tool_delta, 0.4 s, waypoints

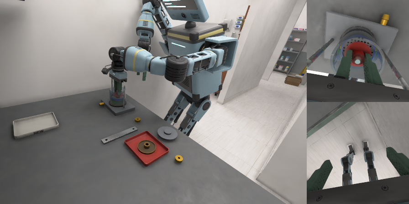R -48 343 1046, 0 100 0, -40 0 91, 110. L -160 365 791, 0 100 -1, -66 1 75, 24. Base. Camera 461, 5 46 89, 99 -12 0

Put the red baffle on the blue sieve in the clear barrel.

R500500500 L500500500500500500513 B500500500
